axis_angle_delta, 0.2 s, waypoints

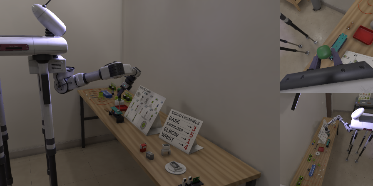R 669 136 236, -43 39 -82, 68 73 0, 33. Base. Camera 23 -1538 741, 43 87 -27, 90 -43 3

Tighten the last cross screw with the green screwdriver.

position: 0.0 0.0 -0.2; rotation: -0.02 0.02 -1.00 15.5; gripper: 0.0
base: 0.0 0.0 0.0
